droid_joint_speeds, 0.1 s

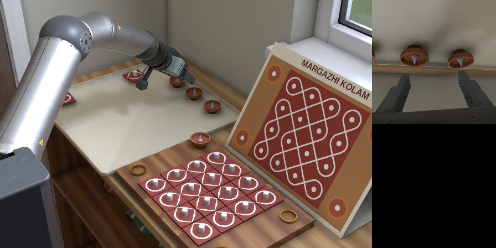R joints 51 55 -7 66 -24 18 -140, 468 -686 79, 21 -66 -72, 95 30 1, 69. Torso joints 459. Camera -678 102 851, 68 -48 -56, -58 -82 0

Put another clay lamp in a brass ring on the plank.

[0.00, 0.69, 0.21, -1.41, 0.12, 0.91, -0.10, 0.37, 0.000]
